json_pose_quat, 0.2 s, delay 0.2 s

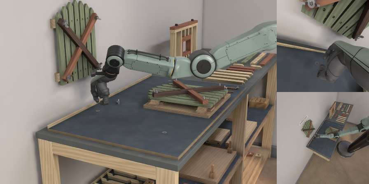R 819 289 43, 0 0 -100, 84 -54 0, 13, tips 22 34 128, 23 79 130, 8 52 90, -13 49 80. Base. Camera -33 1626 580, 43 -86 -29, -90 -44 -2
{"arm": {"position": [0.819, 0.289, 0.043], "rotation": [0.002, 0.877, 0.480, -0.001], "gripper": 0.013, "thumb": [0.022, 0.034, 0.128], "index": [0.023, 0.079, 0.130], "middle": [0.008, 0.052, 0.090], "ring": [-0.013, 0.049, 0.080]}, "base": [0.000, 0.000, 0.000]}

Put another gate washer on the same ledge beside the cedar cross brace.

{"arm": {"position": [0.825, 0.295, 0.025], "thumb": [0.022, 0.034, 0.129], "index": [0.023, 0.078, 0.130], "middle": [0.008, 0.053, 0.089], "ring": [-0.013, 0.048, 0.080]}}
